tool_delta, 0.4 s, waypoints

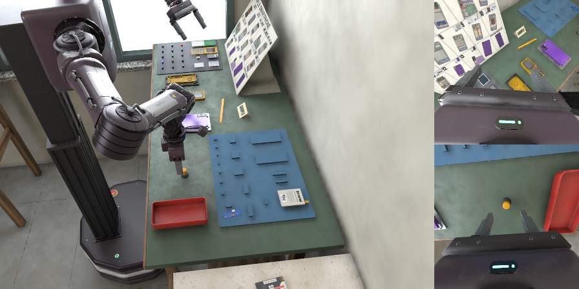R -147 881 760, 0 100 0, 11 0 -99, 60. L -115 729 1356, 54 71 -46, -65 0 -76, 110. Base. Camera 947, -2 72 69, 100 2 0

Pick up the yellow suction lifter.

R500499498500500502485 L500500499 B500500500
